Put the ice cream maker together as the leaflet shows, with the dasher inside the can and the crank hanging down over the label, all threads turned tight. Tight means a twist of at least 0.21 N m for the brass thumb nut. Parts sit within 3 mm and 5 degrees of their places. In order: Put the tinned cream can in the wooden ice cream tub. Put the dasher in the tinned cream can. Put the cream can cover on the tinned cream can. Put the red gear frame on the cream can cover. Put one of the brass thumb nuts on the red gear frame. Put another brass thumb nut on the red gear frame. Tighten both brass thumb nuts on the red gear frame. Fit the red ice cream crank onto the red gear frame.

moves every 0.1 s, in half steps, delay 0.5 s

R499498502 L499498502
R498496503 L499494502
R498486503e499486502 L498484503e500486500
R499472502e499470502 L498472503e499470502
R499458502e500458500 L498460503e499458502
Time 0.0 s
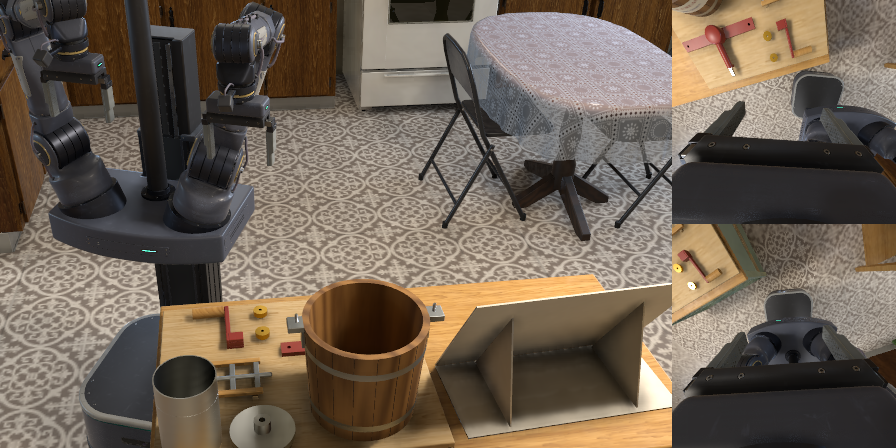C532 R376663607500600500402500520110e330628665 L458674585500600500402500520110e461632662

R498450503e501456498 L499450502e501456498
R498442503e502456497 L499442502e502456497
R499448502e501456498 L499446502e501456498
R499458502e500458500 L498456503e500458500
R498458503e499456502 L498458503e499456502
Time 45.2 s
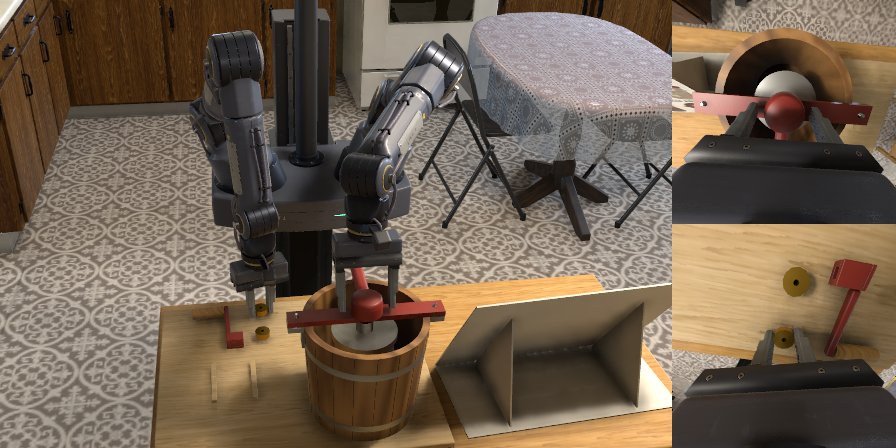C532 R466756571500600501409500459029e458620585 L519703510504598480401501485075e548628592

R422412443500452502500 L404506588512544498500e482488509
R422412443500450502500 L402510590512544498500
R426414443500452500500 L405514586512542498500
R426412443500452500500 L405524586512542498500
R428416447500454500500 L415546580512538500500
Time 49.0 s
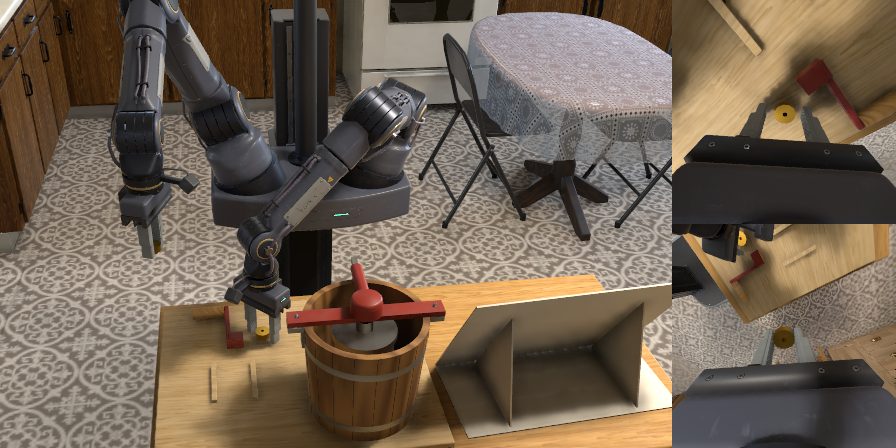C532 R423696538500600500480500402029e416604609 L469757554500600500419500559043e522648583

L502460502500496500500e514480505
L500426502500478500500e517460513
L502398502500456500500
L500378502500432500500
L502376502500416500500
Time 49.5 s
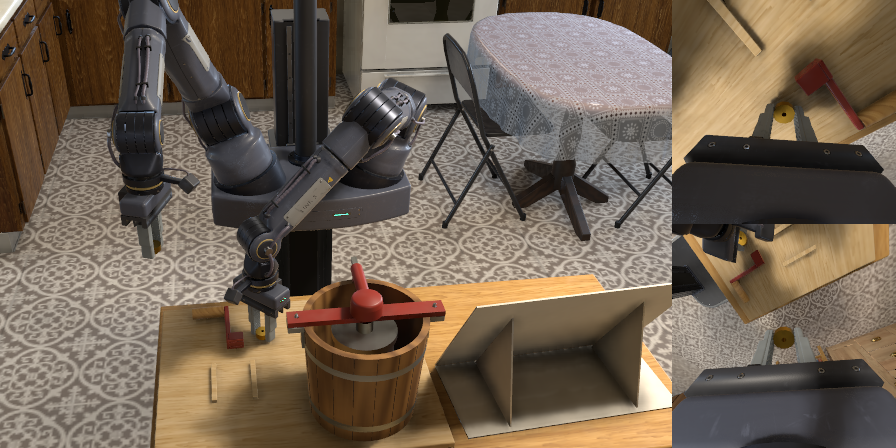C532 R423696538500600500480500402029e416604609 L469757554500600500419500559028e521648583

L502374502500410500500
L504378502500408500500
L508382500500408500500
L518392497500408500500
L534410493500410500500e517462533
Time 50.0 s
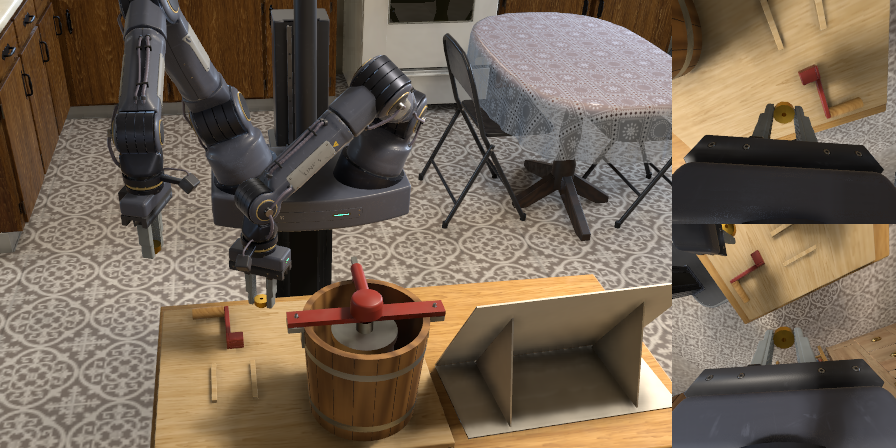C532 R423696538500600500480500402029e416604609 L469733554500600500403500524028e525635589

R504496502500496500500 L550426488500410500500
R518496497500486500500 L567440479500406500500
R538496490500474500500 L579454477500408500500
R567496477500452500500 L595472472500410500500
R593494468500430500500 L609486468500408500500
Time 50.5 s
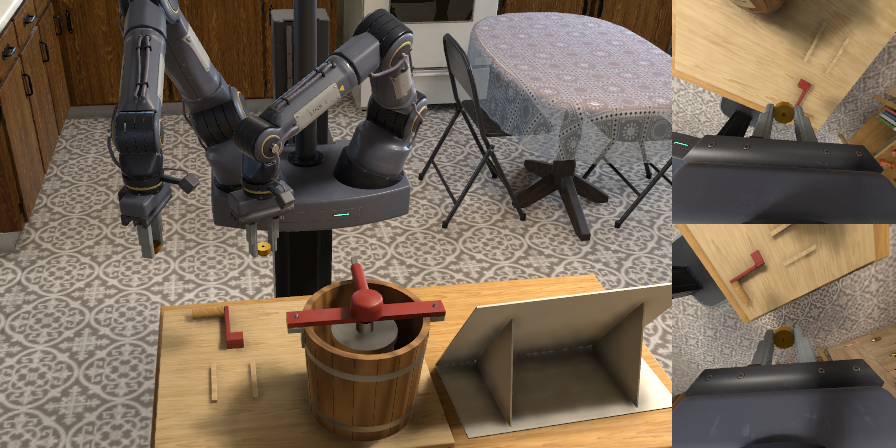C532 R423696538500600500480500402029e416604609 L473701553500600500422500437028e527615604

R611492461498416500500 L619496463500408500500
R618492459498410500500 L625498463500406500500
R620492459500408500500 L627498461500406500500
R618494459500410500500 L624500457500408500500
R618494457500408498500 L626504449500412498500e529522475
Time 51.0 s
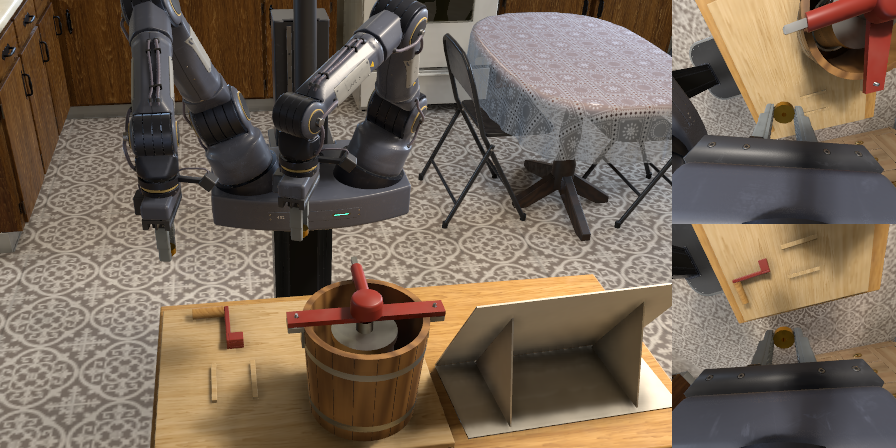C532 R433696534500600501507501400029e418605606 L491691547500600500487500401028e533610609

R618494459500408498500 L626506445500414498500
R613494461498414498500 L618508443500422498500
R601496464498424498500 L600508446498434500500
R571504469498444500500 L568514457498454500500
R539514478500468500500 L535520471498474498500
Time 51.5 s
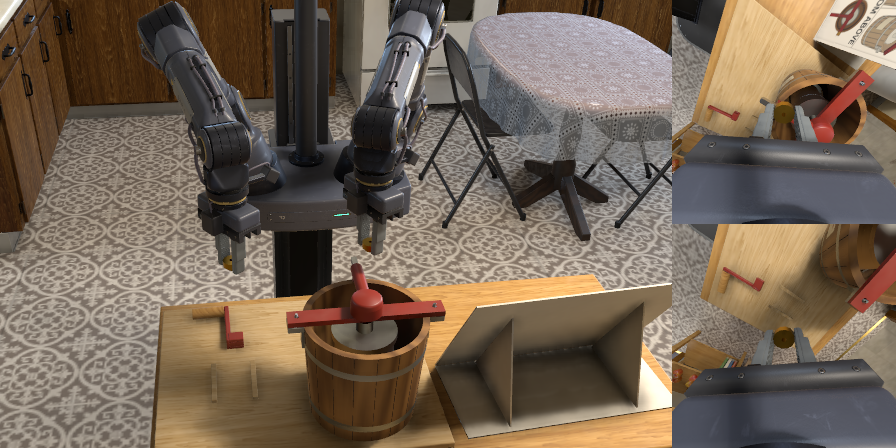C532 R467694522500600501583501444029e431615588 L527691534500600500572500430028e543611608

R515518483 L511522482500488498500
R504518488500496498500 L502518488
R500512494 L498510494
R500504500498500500500 L498504498
L498500502498500500500
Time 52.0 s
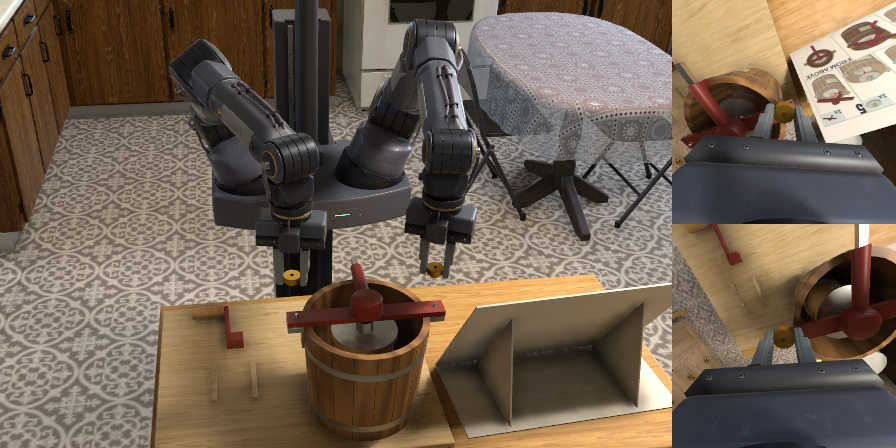C532 R488694513500600500600500498029e443625578 L549695522500600500597501474028e547619600

R498498502
L500498502
hold
hold
R500498502
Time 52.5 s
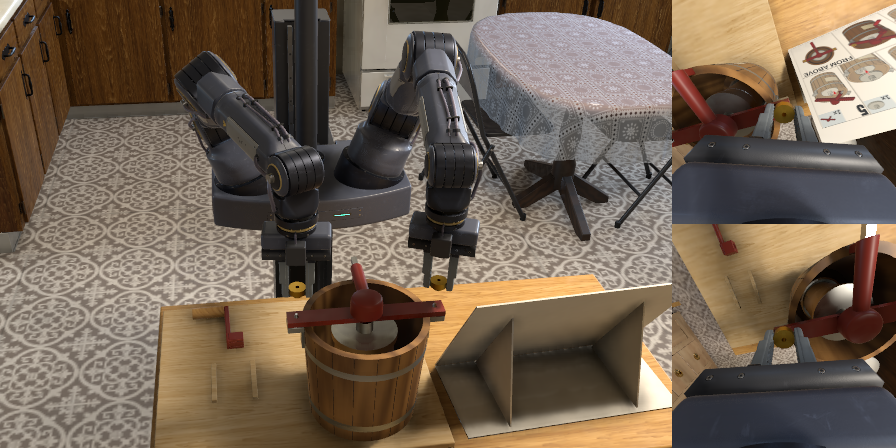C532 R490698510500600500600500502029e446630576 L550698519500600500597500477028e547623596

hold
hold
L498498502
R498498502 L496498504
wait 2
R498498504
hold
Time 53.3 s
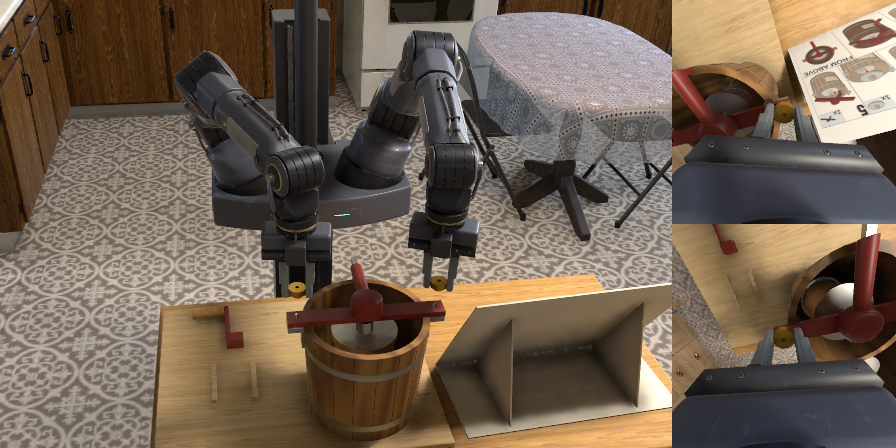C532 R490698510500600500600500502029e446630576 L550698519500600500597500477028e547623596

R498502498 L498500498
R500508490 L498504490
R499514482 L495510484
R499518480 L495514484
R497516484500500500500 L496514488
R498514492 L498512494500500500500
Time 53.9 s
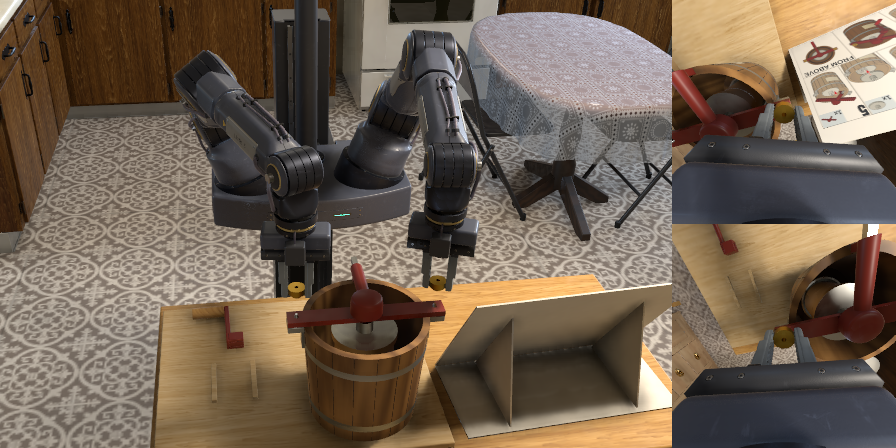C532 R489698510500600500600500502029e446630576 L549698519500600500597500477028e547622596

R500512498 L498512500
R500512502 L500510502
R500510504500526500500 L500508502500526500500
R498504504500574500500 L500504504500572500500
R498502504500608500500 L500502504500608500500
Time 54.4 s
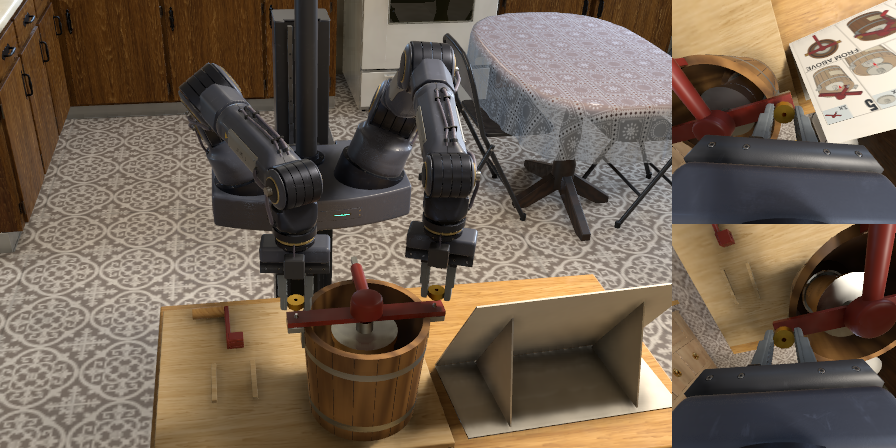C532 R489702506500600500600500502029e448635573 L549701515500600500597500477028e546627593

R498502504500618500500 L500502504500618500500
R498502504500622500500 L500502504500622500500
R498502504500620500500 L500502504500620500500
R498502504502624500500 L502502504500624500500
R498502504502622500500 L502502504500622500500
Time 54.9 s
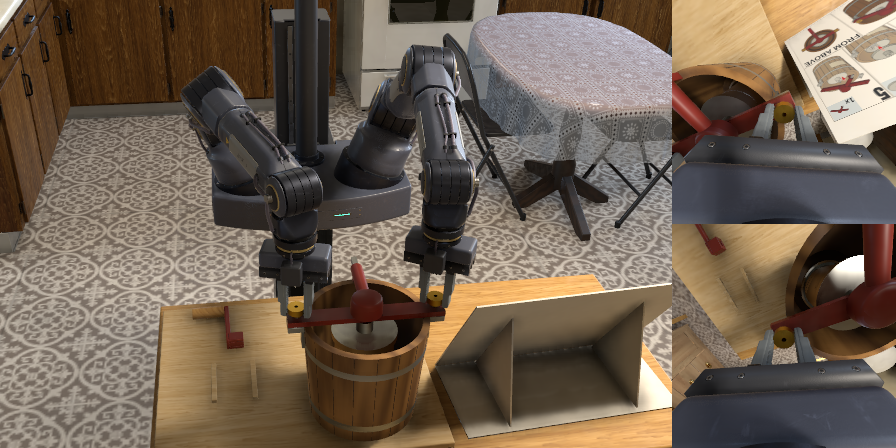C532 R489704505500600500597500478029e449635572 L548703515500600500589500455028e547628592

R498502504500624500500 L502502504500624500500e528514495
R498502502500624500500 L502502502500622500500
R498502502502622500500 L502502502500620500500
R498502502500620500500 L500502502500620500500
R498502502500620500500 L500502502500620500500
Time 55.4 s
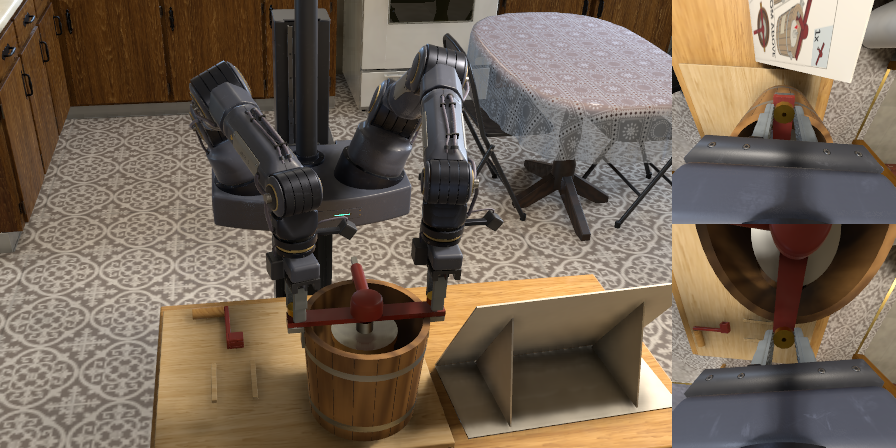C532 R489704505500600500526500403029e453634574 L548704515500600500501500400028e552629592

R498502502502622500500 L500502502500622500500
R498502502502622500500 L500502502500622500500
R498502502500624500500 L500502502500622500500
R498502502500620500500 L500502502500620500500
R498500502500620500500 L500500502500620500500
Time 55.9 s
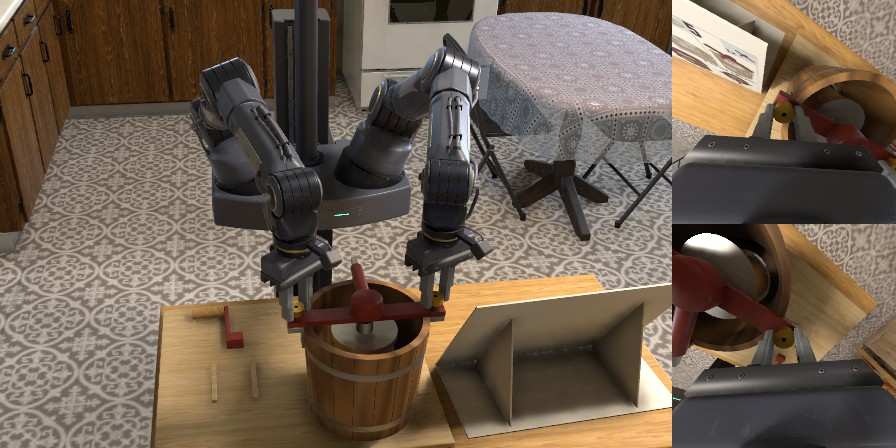C532 R489704505500600500425500434029e457632576 L548704515500600500411500455028e557631592

R498500502500620500500 L498500502500620500500
R498500502500622500500 L498500502500624500500
R498500502500620500500 L498500502500620500500
R498500502500620500500 L498500502500620500500e516520493
R498500502500620500500 L498500504500620500500
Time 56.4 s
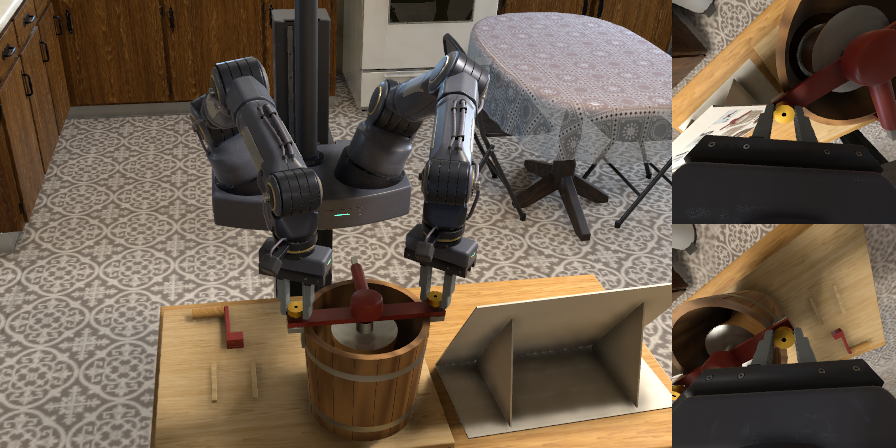C532 R489704505500600500408500539029e461632577 L549704515500600500420500560028e561633592

R498500504500622500500 L498500504500622500500
R498500504500622500500 L498500504500622500500
R498500504502622500500 L498500504500622500500
R498500504502592500500 L498500504500592500500
R498500504500548500500 L498500504500548500500
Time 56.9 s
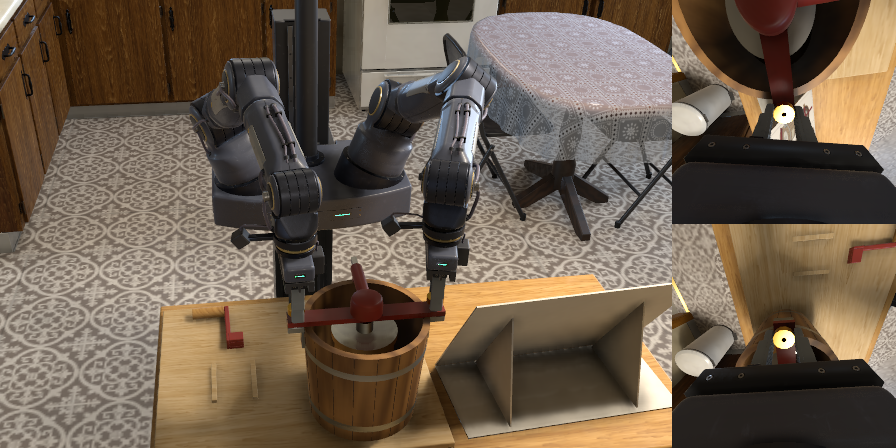C532 R489704505500600500493500600029e465631579 L549704515500600500518500598028e565636591

hold
hold
R498500504502500500510 L500500504502500500510
hold
hold
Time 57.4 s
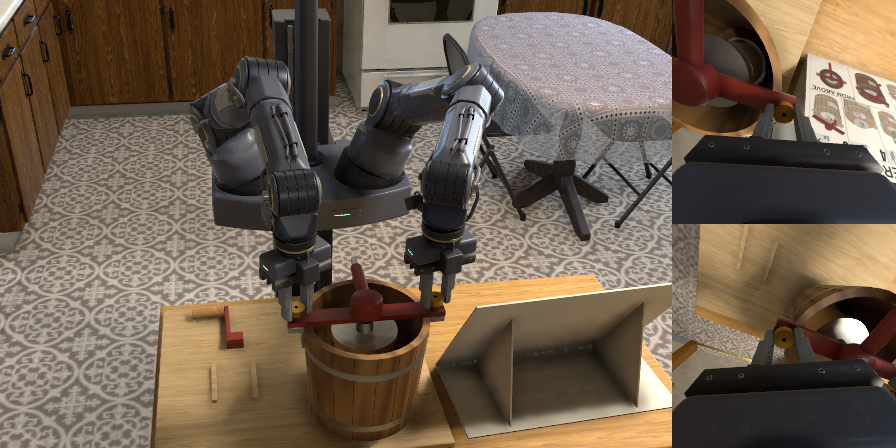C532 R489704505500600500583500556029e470632581 L549704515500600500594500534028e568638591

hold
hold
hold
R498498502500492500500 L498498502498492500500
R498498502498450500500 L498498502498450500500
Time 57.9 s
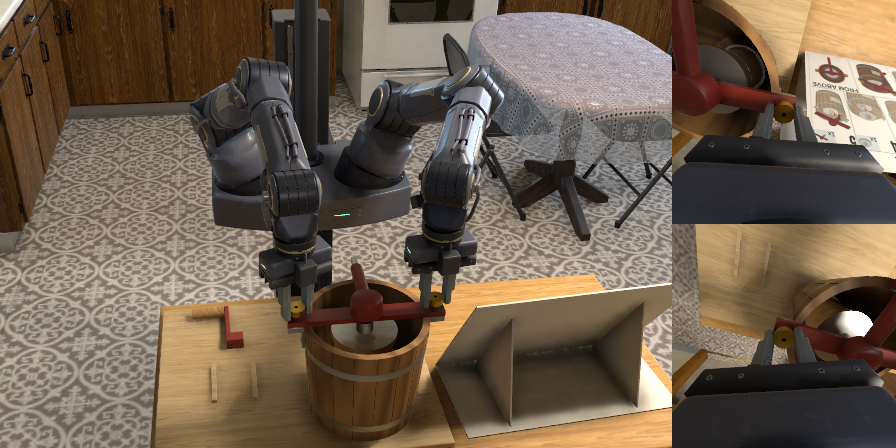C532 R489704505500600500586500551029e470632581 L549704515500600500596500529028e568639591

R500496502498406500500 L498496502500406500500
R498496502500384500500 L496496502500384500500
R498498502500380500500 L498498502500380500500e490498496
R498500502500380498500 L498498502500380500500
R500498502500380498500 L500498504500380500500
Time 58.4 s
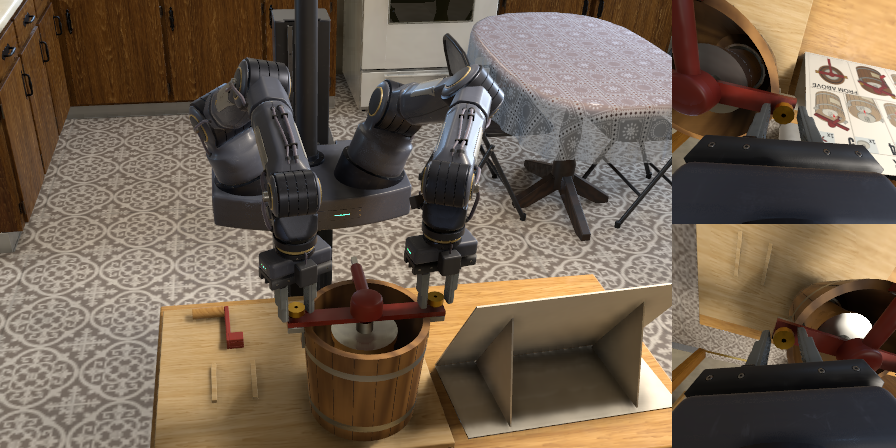C532 R489705505500600501582500557039e470632580 L549704515500600500594500535038e568639591

R498498502500378500500 L498498502500378500500
R498498504500378500500 L498498502500378500500
R498500504500380500500 L500498502502378500500
R498498502500380500500 L500498504502380498500
R500498502500378500500 L498500504500378498500
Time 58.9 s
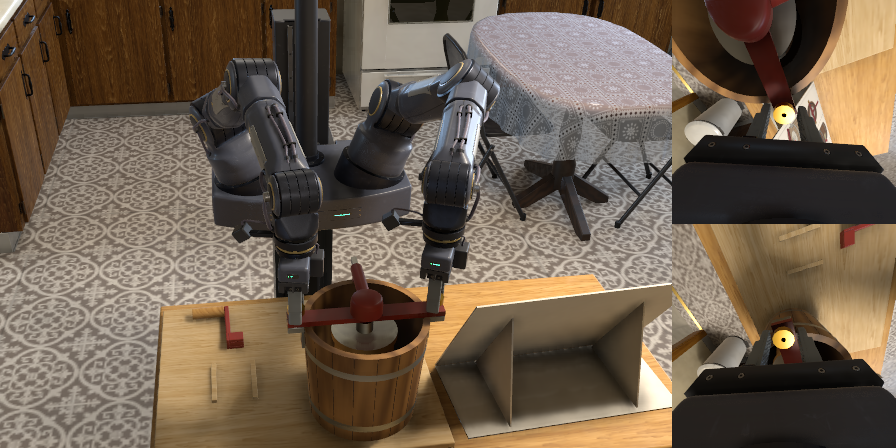C532 R489705505500600500491500600039e466631579 L549704515500600500516500599038e565636591

R498498502500378500500 L498498502500380500500e490498498
R500498504500378498500 L498498502500380500500
R498498502500380498500 L500498502500378500500
R498500502500380500500 L498498502500378498500
R498500502500380500500 L500498504500380500500
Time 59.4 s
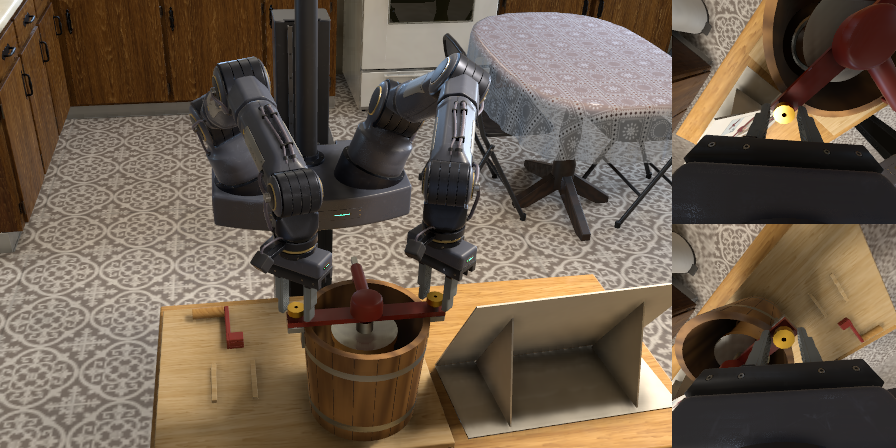C532 R489704505500600500407500537039e461631578 L549704515500600501419500558038e561634591

R500500504500380500500 L500498502500380500500
R500498504500380500500 L500498502500380500500
R498498502498380500500 L498498502500380500500
R498498502498382500500 L498498504500382498500
R500498502500380500500 L500498504500380498500
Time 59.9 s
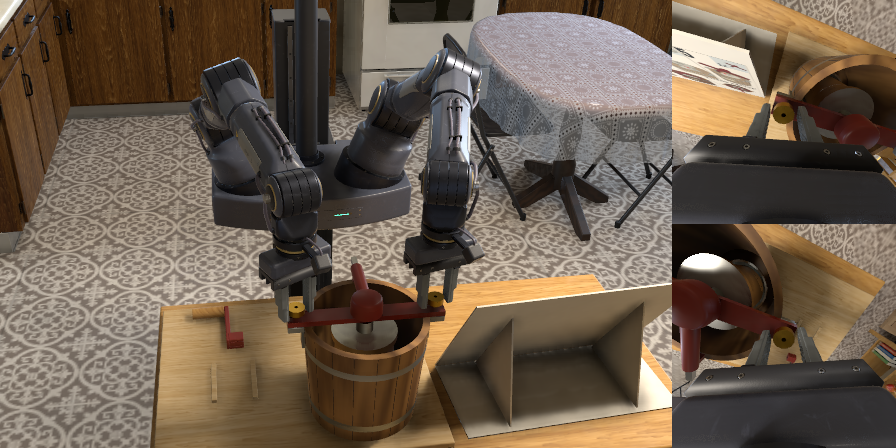C532 R489704505500600500426500433039e457632576 L548704515500600501412501453038e557631592

R498498502500378500500 L498498502500378500500e486504497
R498500502500380500500 L500500502500380500500
R500498504500382500500 L500500502500382500500
R500498504500378500500 L500498502500378498500
R498498502500386498462 L500498502500386498462
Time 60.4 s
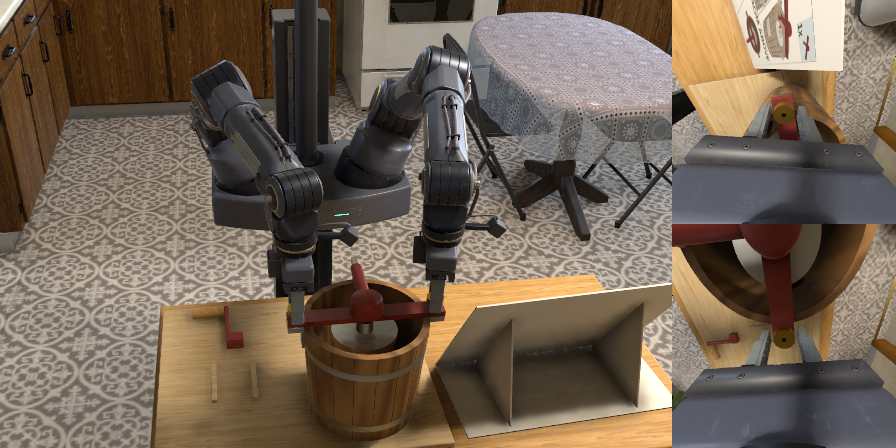C532 R489704505500600500527500404039e453633574 L548704515500600501503501400038e552629592

R498500502500426498500 L498498504500428500500
L498498504498472500500
L500498502
hold
hold
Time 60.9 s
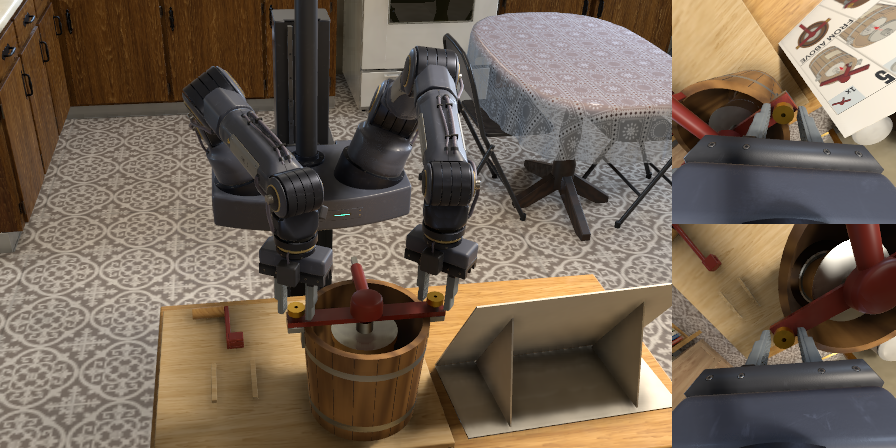C532 R489704505500600500599500489039e449636572 L549704515500600501594500465038e546629591

R498498504500508502500 L500498502500508500500
R498498504500548502500 L500498502500550500500
R498498504500594500500 L500498502500594500500
R498498504500618502500 L500498502500618500500
R498498504500620502500 L500498502500618500500
R500498504500622500500 L500498502500620500500
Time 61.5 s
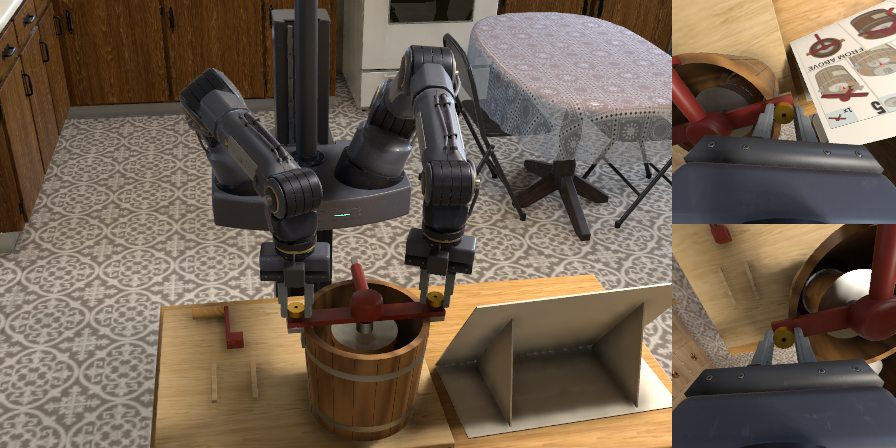C532 R489705505500600500600500501029e448636572 L548704515500600500597500477028e546628592

R500498504502622500500 L500498502500622500500
R500498504502620502500 L500498502500620502500e526512497
R500498504500622502500 L500498502500622502500
R500498504500622500500 L500498502500622502500
R498498504502622500500 L498498502500622500500
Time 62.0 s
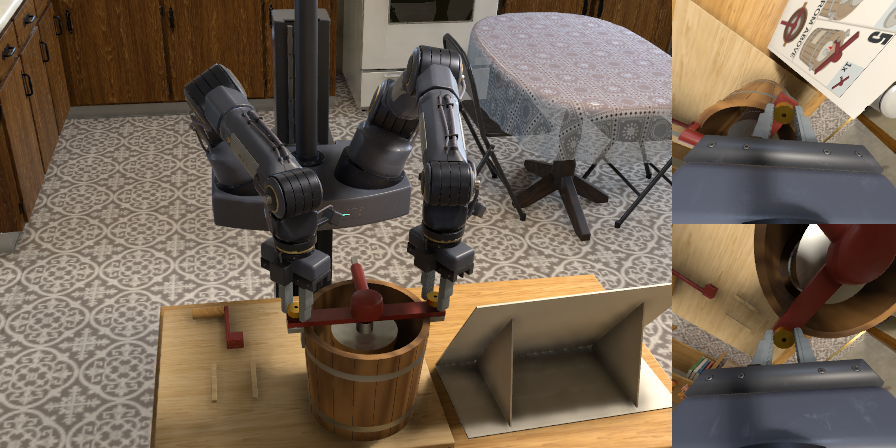C532 R489705505500600500573500431029e450634573 L548704515500600501553501415028e549629592

R498498504502622500500 L498498502500620500500
R498498504500620500500 L500498502500620502500
R500498502500620500500 L500498502500622502500
R500498502502622500500 L500498502500622502500
R500498502500622500500 L500498502500620502500
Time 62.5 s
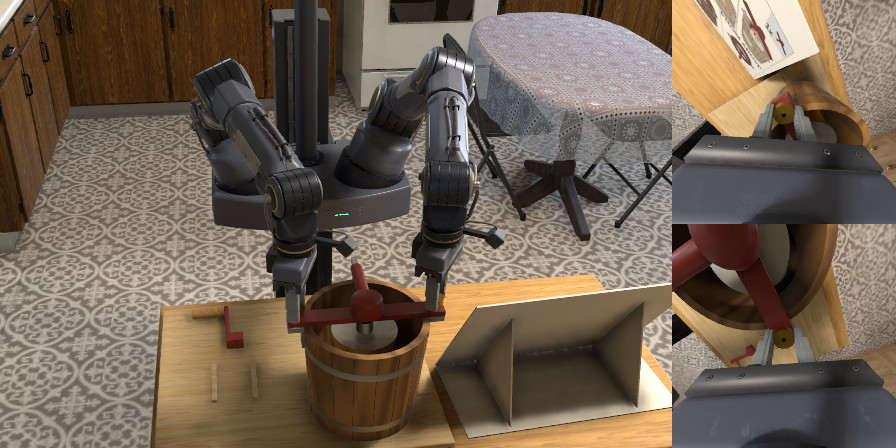C532 R489705505500600500470500405029e454632575 L548704515500600501448501415028e555630592

R498498502500622500500 L500498502500622502500e520518497
R498498502500622500500 L498498502500622502500
R498498502500620500500 L498498502500620502500
R498498502500620500500 L498498502500620502500
R498498502500620502500 L500498502500620502500
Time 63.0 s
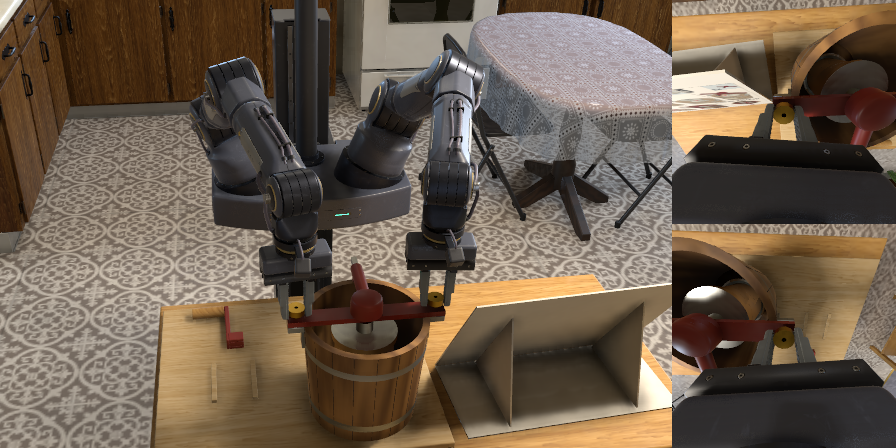C532 R489705505500600500401500484029e459632577 L548704515500600501400500509028e559632592

R498498504500620502500 L500498502500620502500
R498498504500622500500 L500498502500622502500
R498498504500620500500 L500498502500620500500
R498498504502620500500 L500498502500622500500
R498498504502622500500 L500498502500622500500e514520495
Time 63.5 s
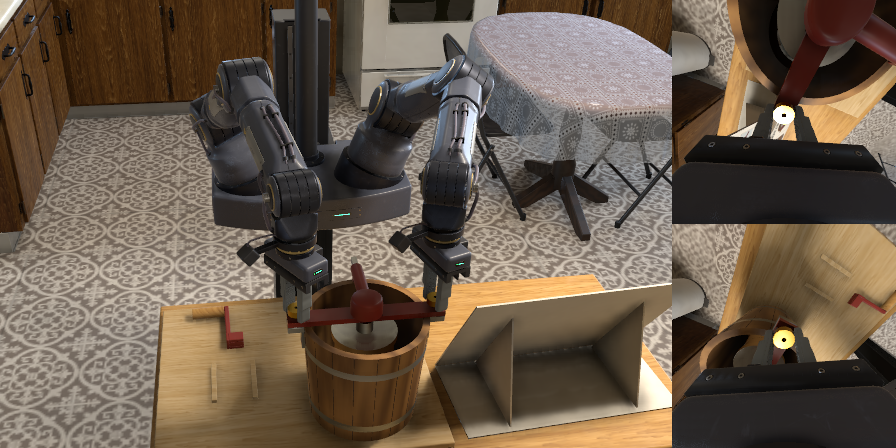C532 R489705505500600500451500587029e464631579 L548704515500600500474500596028e564635591

R498498504500612500500 L500498502500610500500
R498498504500572500500 L500498502500572500500
R498498504502526500500 L500498502500526500500
hold
hold
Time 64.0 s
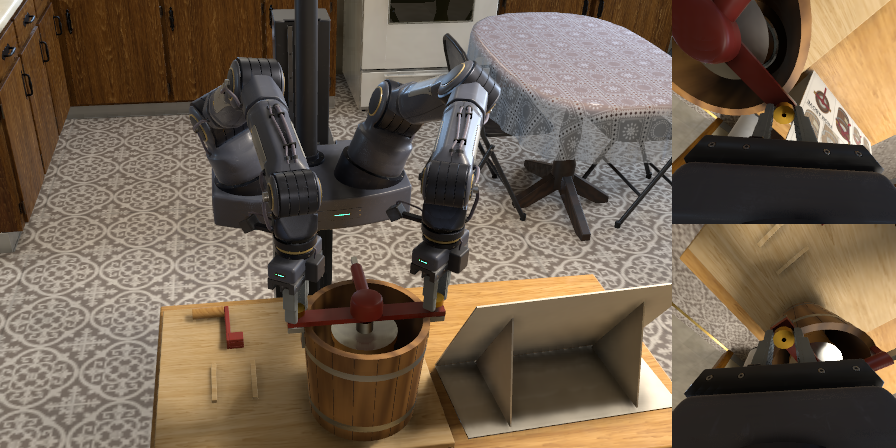C532 R489705505500600500547500588029e468631580 L548704515500600501568500574028e566637591

R498498504500498500510 L500498502500498500510
hold
hold
hold
R500500502500492500500 L496498504500492500500
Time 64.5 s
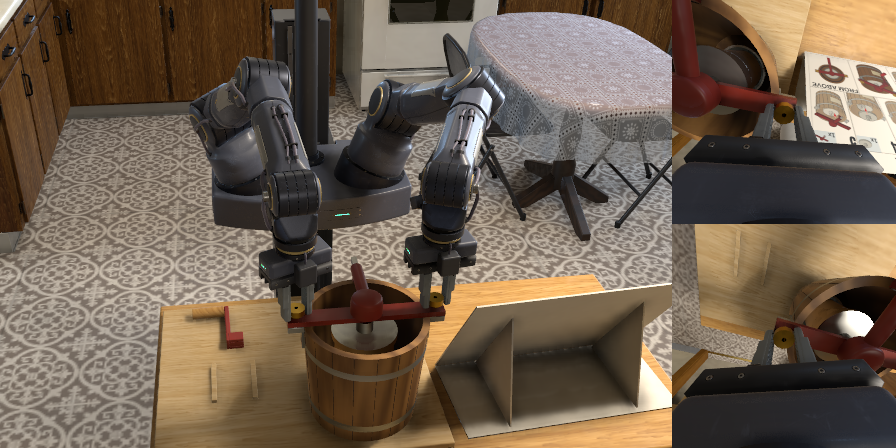C532 R489705505500600500586500551029e470632581 L548704515500600501596500529028e568639591

R500500502500450500500 L496498504500452500500
R498500502500406500500 L498498502500406500500
R498498502500384500500 L500498502500384500500
R498498502500380500500 L498498502500380500500
R498496502500378498500 L498498504500378498500
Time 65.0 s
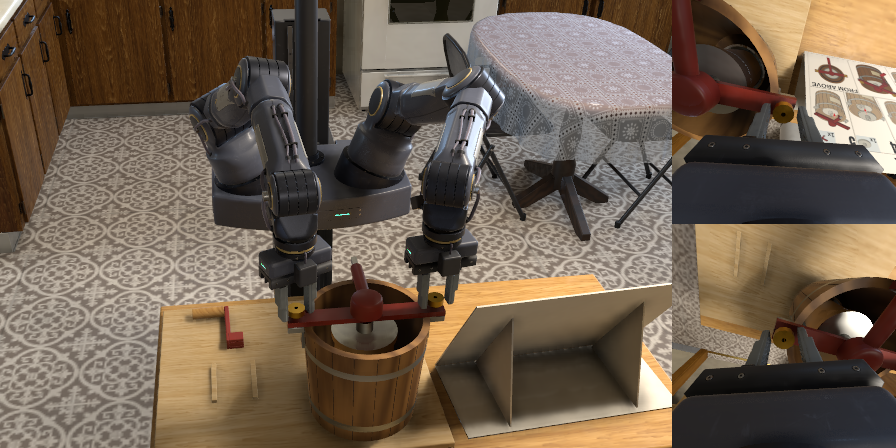C532 R489705505500600500585500553039e470632581 L549704515500600501595500531038e568639591

R498498502500382498500 L498498504500380498500
R498498504500382500500 L498498502500382500500e490498498
R500498504500380500500 L500498502500380500500
R498498502500378500500 L502500502500378500500
R498500502500380500500 L498498502500380500500
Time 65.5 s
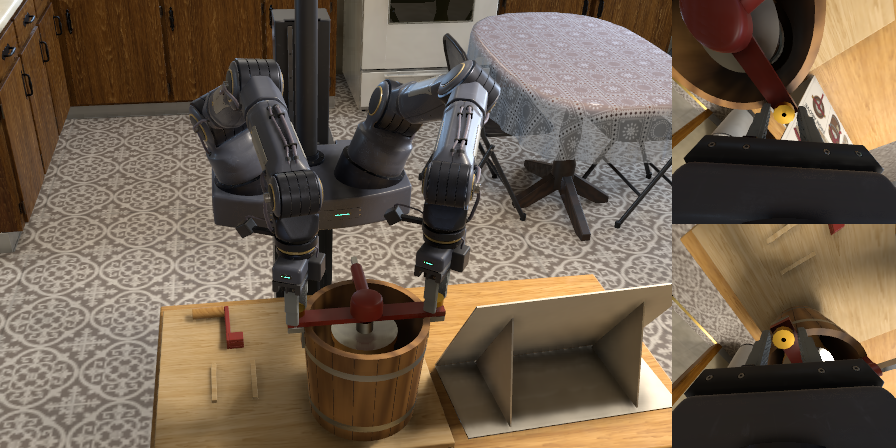C532 R489705505500600500501500600039e466631579 L549704515500600501526499597038e565636591

R498498502500378500500 L496498504500378500500
R498498502500380500500 L498498502500380500500
R500498504500382498500 L498498502500382500500
R498500504500380498500 L500498502500380500500
R498498502500378500500 L500498504500378500500e486500497
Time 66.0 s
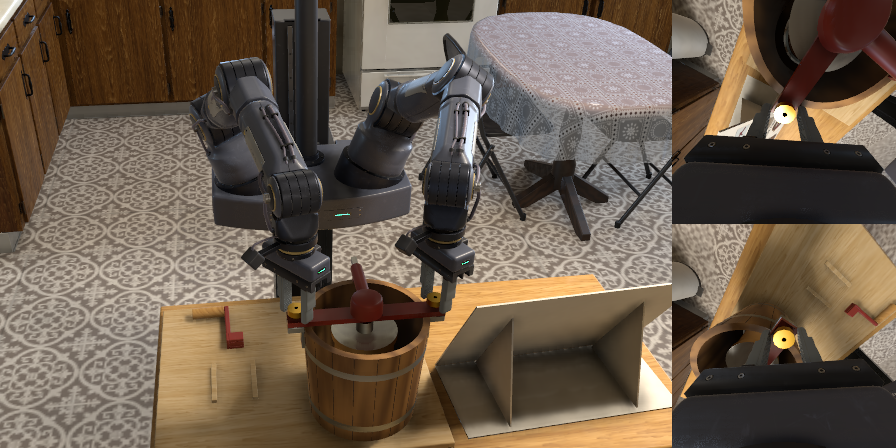C532 R489705505500600500417500556039e462631578 L549704515500600500433500575038e563634591

R498498502500380500500 L498498504500380500500
R500500502500378500500 L498498502500378500500
R500498504500380500500 L498498502500380500500
R498498504500380500500 L500500504500378500500
R498498502500378498500 L500498504500378500500
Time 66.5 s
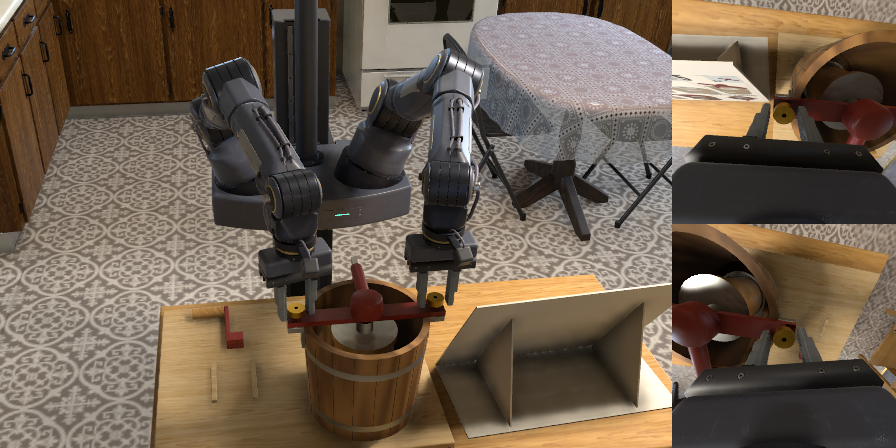C532 R489705505500600500413501451039e457632576 L548704515500600500403500474038e558631592

R498498502498380498500 L500498502500380500500
R500500502498380500500 L498498502500382500500e486502495
R500498502500380500500 L500498502500382500500
R500500502500378500500 L500498502500378500500
R498500504500382500500 L498498502500380498500
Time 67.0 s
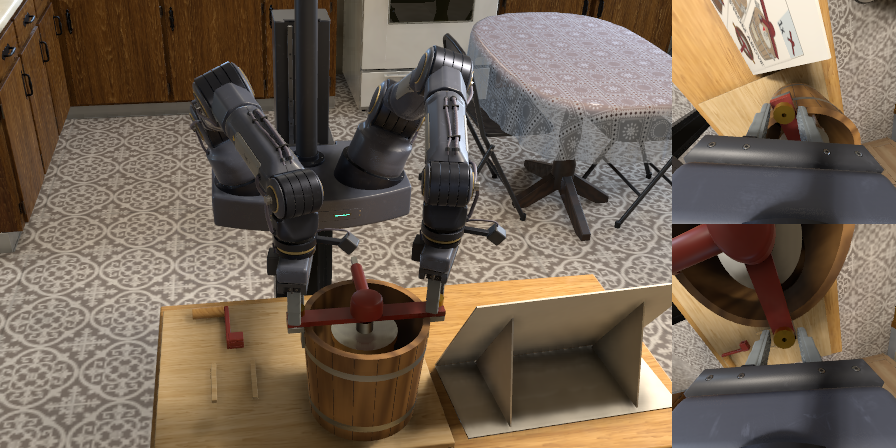C532 R489705505500600501517501401039e453634574 L549704515500600500492500400038e552629592

R500498504500388500462 L498498502500388498462
R498498502500428498500 L500498504500428500500
R498498502500474498500 L500500504
L500500502500496500500
hold
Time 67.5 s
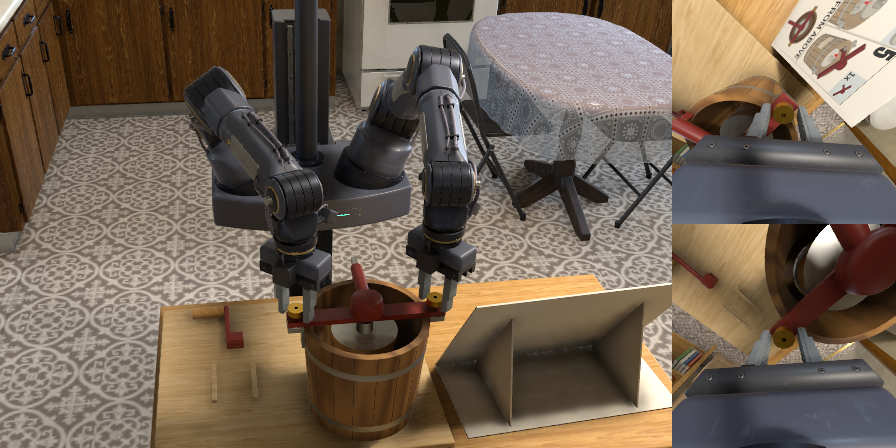C532 R489705505500600500592500460039e450636573 L549704515500600500579500439038e549629592

hold
R498498502500508500500 L500500502500508500500
R498498502500548502500 L500500502500550500500
R498498502500594502500 L500500502500594500500
R498498502500616502500 L500500502500616500500
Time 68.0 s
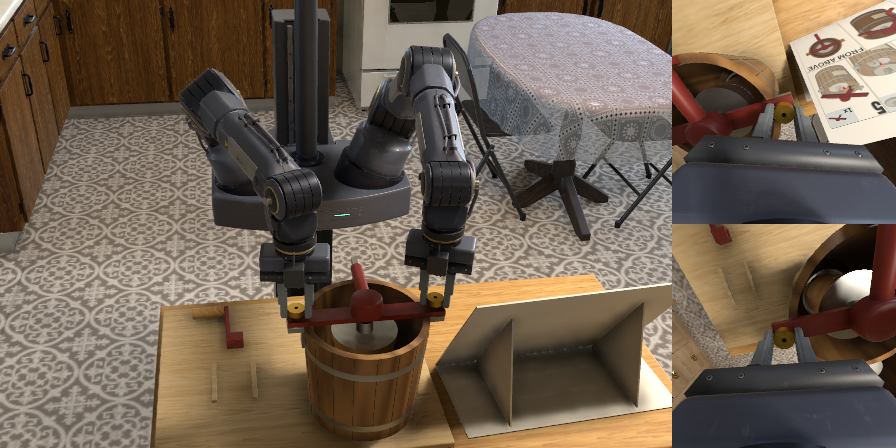C532 R489705505500600501600500502029e448636572 L548704515500600500597500478028e546628592

R498498502500618502500 L500500502500618500500
R498498502500622502500 L500500502500622500500
R498498502500622502500 L500500502500622502500
R498498502500620502500 L500500502500620502500e526512497
R498498504502622502500 L500500502500622500500
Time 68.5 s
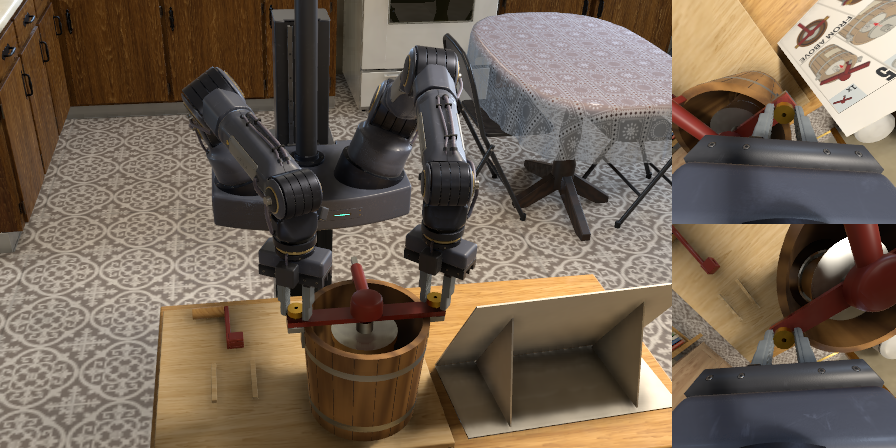C532 R489705505501600501591500458029e449636572 L548704515500600500578500437028e547629592

R498498504502622502500 L500500502500622500500
R498498504502620502500 L500500502500620500500
R498498504502622500500 L500500502500620500500
R498498504502620500500 L500500502500620502500
R498498504502622500500 L500500502500622500500
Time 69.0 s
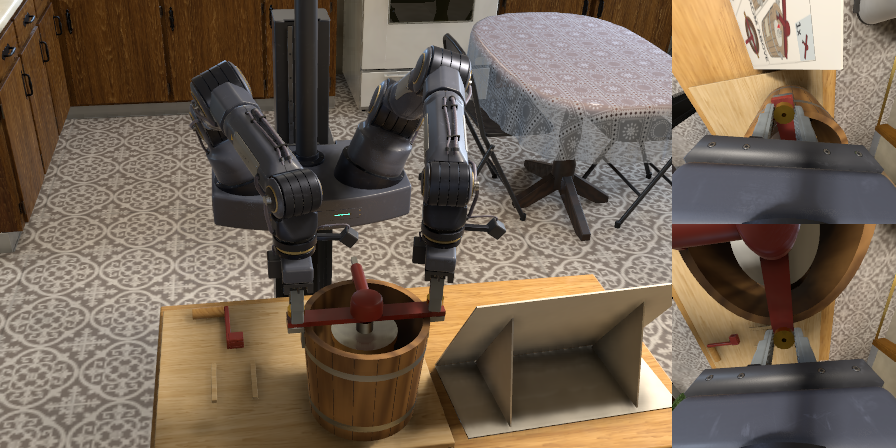C532 R490705505501600500502500400029e453634574 L548704515500600500478500403028e553630592

R498498504500620500500 L500500502500620500500
R498498504500620500500 L500500502500620502500
R498498504502622500500 L500500502500622500500e520518495
R498498504502622500500 L500500502500622500500
R500498504500622500500 L500500502500622502500
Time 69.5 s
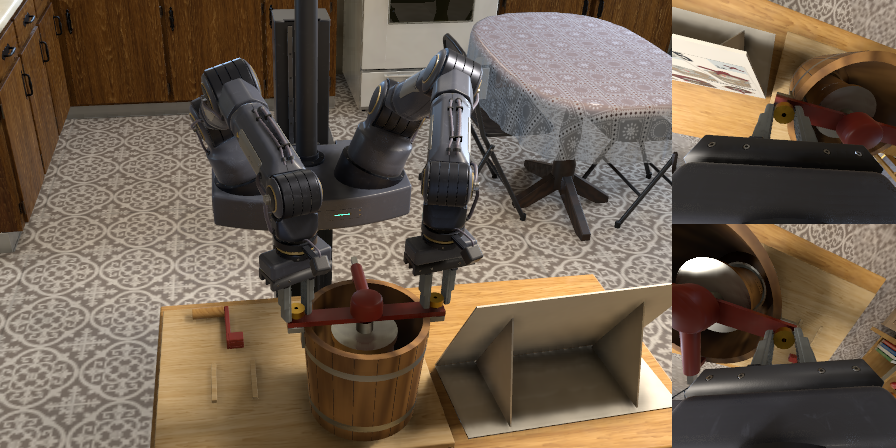C532 R489705505500600500407500463029e458632576 L548704515500600500401500487028e558632592

R500498504500622500500 L498500502500622502500
R500498504500622500500 L498500502500622500500
R500498504500622500500 L498500502500622500500
R500498504500620500500 L498500502500620500500
R500498504502622500500 L498500502500624502500
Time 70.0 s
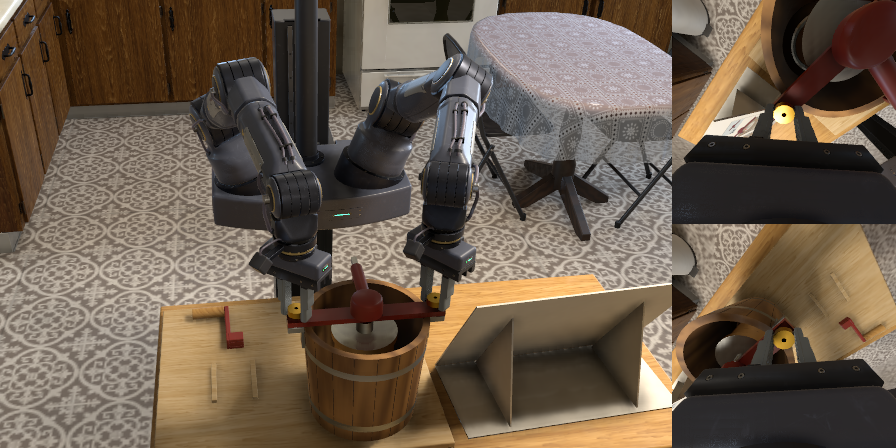C532 R489705505500600500418500558029e461631577 L548704515500600500435500576028e562634591

R500498504502622500500 L498500502500622502500
R500498504500620500500 L498500502500620500500e512522494
R500498504500614500500 L498500502500614500500
R500498502502570500500 L500500502500570500500
L500498502500528500500
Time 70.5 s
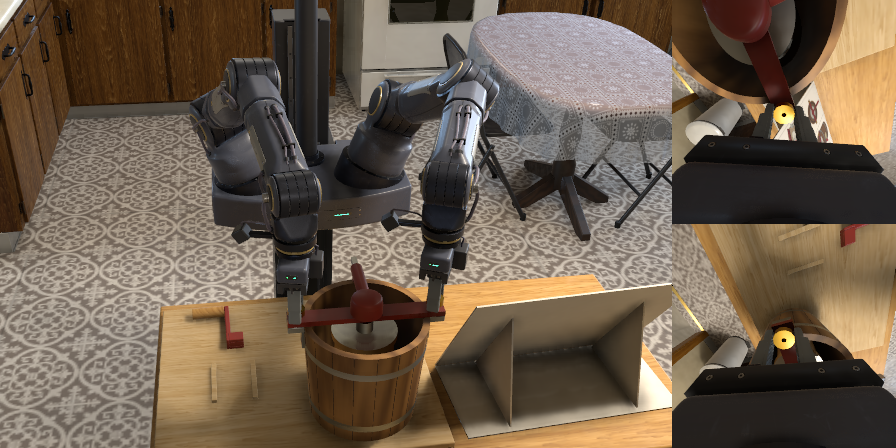C532 R489705505500600500516500599029e466631579 L548704515500600500539500592028e565636591

R500498502500504500500
hold
hold
R500498502500500500510 L498498502500500500510
hold
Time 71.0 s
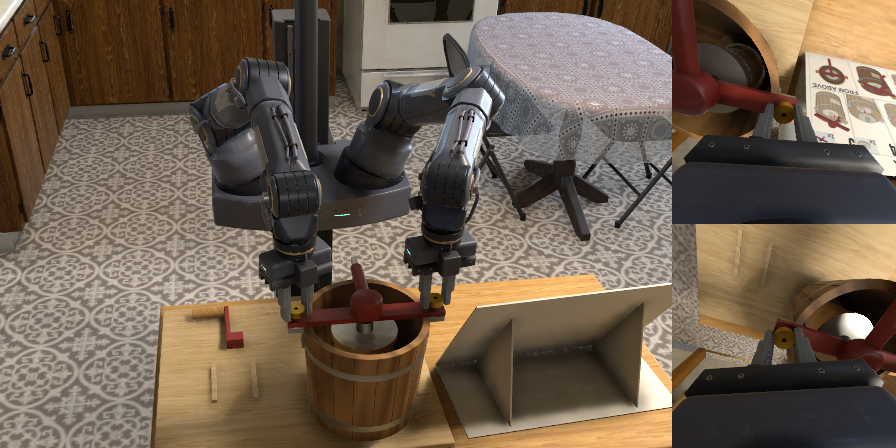C532 R489705505500600500586500552029e470632581 L548705515500600500596500529028e568640591

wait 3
R496500504 L500500504
R496500504500492500500 L500500504500492500500
R498498502500450500500 L500498504500450500500
R498498502500406500500 L498498502500406500500
R498498502500384498500 L498498502500382500500
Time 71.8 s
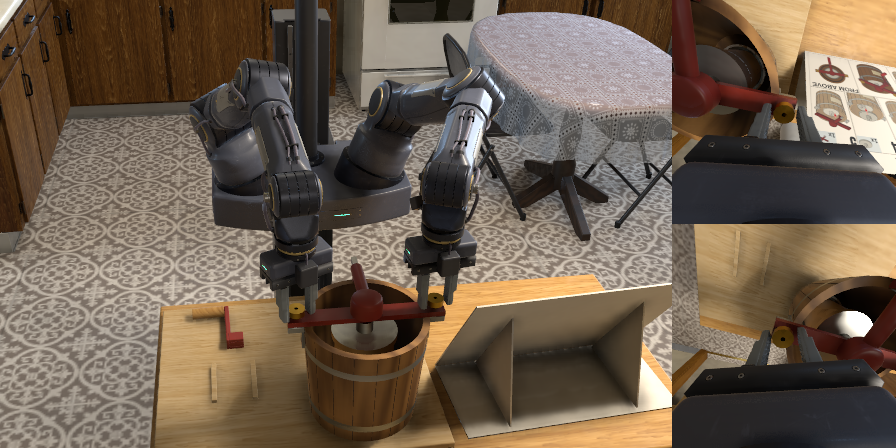C532 R490705505500600500586500551039e470633580 L548704515500600500596500529038e568640591

R498498502500380498500 L498498502500380500500
R500498502500378498500 L498498502500378500500
R498498502498378500500 L498498502500378500500
R498498504498380500500 L498498502500380498500
R498498504500378500500 L498496504500380498500e490496498
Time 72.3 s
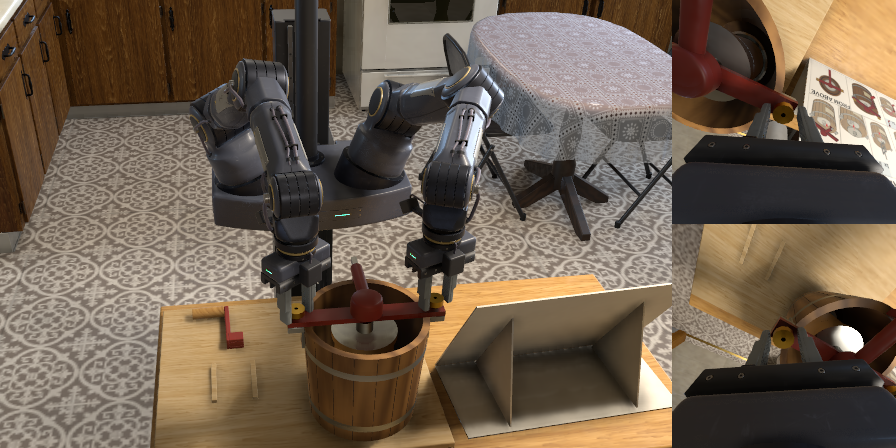C532 R489705505500600501563500578039e469632580 L549705515500600500580500560038e567639591

R498500502500382500500 L500498504500382500500
R500500502500382500500 L500500502500380500500
R500498504500380500500 L498498502500380500500
R498498502500382500500 L498498502500382500500
R498498502500380500500 L500498504500380500500
